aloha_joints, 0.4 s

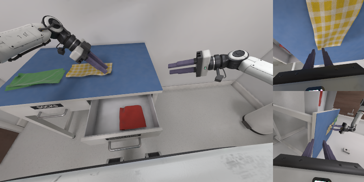R joints 56 72 -63 90 144 -52 2, 536 -251 817, 37 84 -40, 0 43 90, 38. L joints 92 31 -93 58 -55 75 112, 600 121 803, -1 -57 -82, 100 -1 0, 30. Torso joints 185. Base. Head -7 52. Camera 145 -9 1147, 62 -7 -78, -12 -99 0
[1.610, 0.546, -1.629, 1.013, -0.959, 1.307, 1.948, 0.23, 0.985, 1.257, -1.107, 1.568, 2.519, -0.901, 0.037, 0.29, 0.185, 0.000, 0.000, 0.000, -0.121, 0.900]

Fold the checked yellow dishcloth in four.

[1.580, 0.543, -1.634, 1.014, -0.967, 1.276, 1.935, 0.23, 0.767, 1.192, -0.971, 1.403, 2.731, -1.003, -0.193, 0.29, 0.185, 0.000, 0.000, 0.000, -0.119, 0.901]
